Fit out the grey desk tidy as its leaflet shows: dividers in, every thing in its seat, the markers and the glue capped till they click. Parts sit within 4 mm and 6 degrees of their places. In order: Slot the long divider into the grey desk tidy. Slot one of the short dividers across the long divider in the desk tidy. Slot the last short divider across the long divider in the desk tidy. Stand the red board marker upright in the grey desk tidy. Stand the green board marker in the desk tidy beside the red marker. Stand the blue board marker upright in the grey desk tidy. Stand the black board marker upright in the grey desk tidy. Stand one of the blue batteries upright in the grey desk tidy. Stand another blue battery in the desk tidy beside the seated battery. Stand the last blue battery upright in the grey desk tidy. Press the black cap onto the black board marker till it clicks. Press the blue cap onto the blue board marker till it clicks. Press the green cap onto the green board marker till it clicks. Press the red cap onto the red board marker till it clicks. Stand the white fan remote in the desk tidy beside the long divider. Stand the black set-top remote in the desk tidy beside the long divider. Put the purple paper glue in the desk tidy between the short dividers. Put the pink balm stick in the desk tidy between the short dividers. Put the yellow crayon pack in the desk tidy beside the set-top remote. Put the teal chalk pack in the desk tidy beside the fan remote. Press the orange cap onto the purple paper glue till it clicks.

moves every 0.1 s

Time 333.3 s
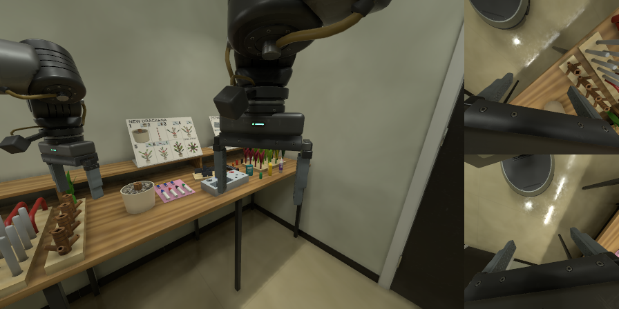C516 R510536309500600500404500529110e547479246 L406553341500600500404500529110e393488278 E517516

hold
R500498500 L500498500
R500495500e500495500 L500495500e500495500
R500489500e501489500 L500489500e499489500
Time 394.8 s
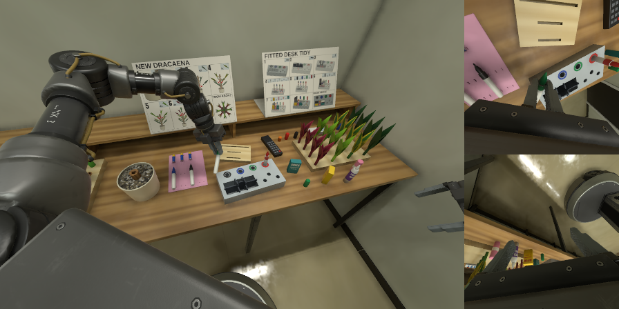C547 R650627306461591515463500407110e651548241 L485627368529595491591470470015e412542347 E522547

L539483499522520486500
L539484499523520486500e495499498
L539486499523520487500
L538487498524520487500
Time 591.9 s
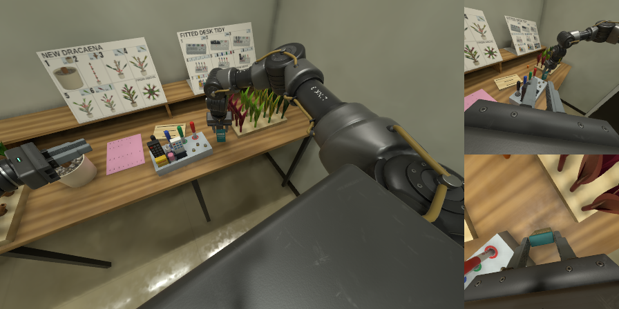C552 R484647401498597526600500506046e535553362 L402584322559521578580500440018e348560205 E468552

hold
R500500500500500500497
hold
R500499500
R500494500
R500486499
R498472498
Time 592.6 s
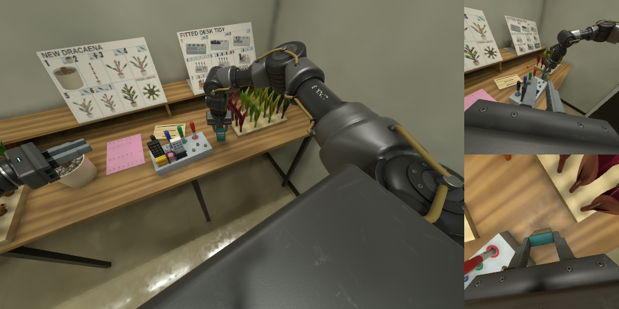C552 R484645401498597526600500506046e536552362 L402584322559521578580500440018e348560205 E468552

R495459495500498500500
R487450489500495501500
R479450481499493501500
R469457472499490501500
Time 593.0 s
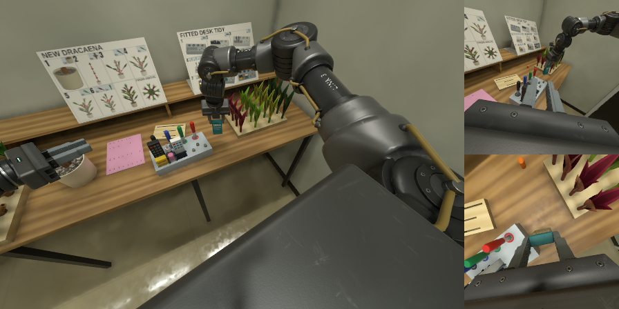C552 R479627397496597526599501512046e537541362 L402583322559521578580500440018e348560205 E468552

R462465466499488500500e477473492
R458474461499486499500e470473489
R456479460499486499500e467475487
R456485459499486500500e466482486
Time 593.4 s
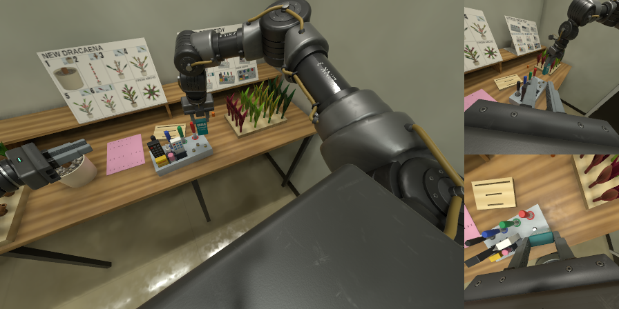C552 R463616382492597524595501530046e526531358 L402584322559521578580500440018e348561206 E468552

R455489461499487500500e464489485
R457499465500488499500
R461511472500489499500
R470526482501492500500
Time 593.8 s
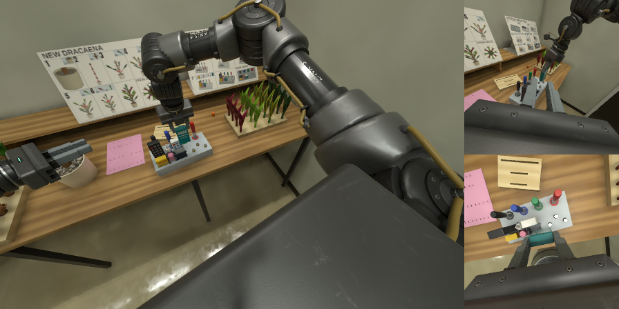C552 R448614369489597522590500544046e511529352 L402584322559521578580500440018e348561206 E468552

R479535491501495501500
R489535497501498501500
R495527500
R499514501e499515502
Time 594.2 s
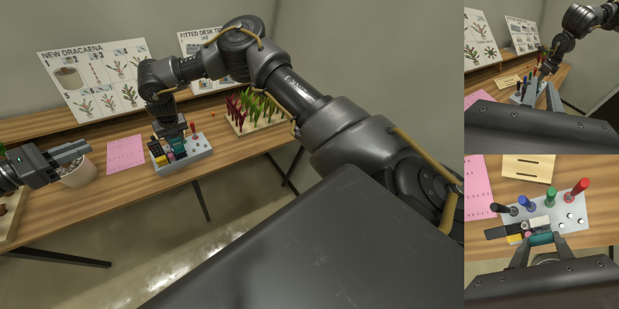C552 R440626365488597522587500549046e505538350 L402584322559521578580500440018e348560205 E468552

Re501509502
hold
hold
hold
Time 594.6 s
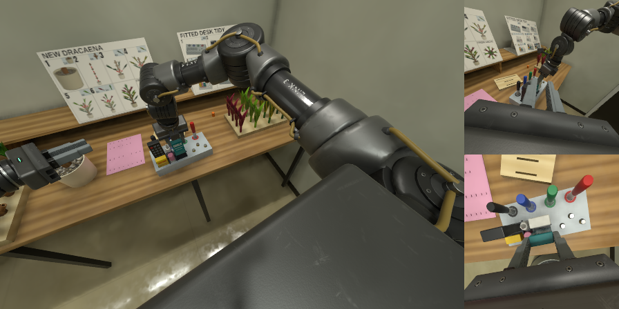C552 R440629365487597522587500549046e506541351 L402584322559521578580500440018e348561205 E468552

R500505500
R500511500
R500515500
R500515501500499500500
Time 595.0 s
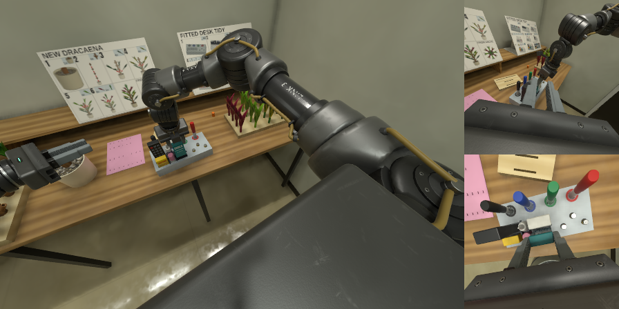C552 R440633365487597522587500550046e505543351 L402584322559521578580500440018e348561205 E468552

R500514501
R500514500500500500500
R500515499
R500515499
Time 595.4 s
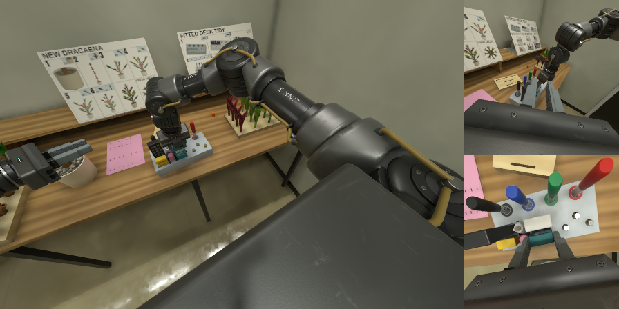C552 R440639366487597522587500550046e504547351 L402584322559521578580500440018e348561205 E468552

R500513500
R501510500
R501506501
hold
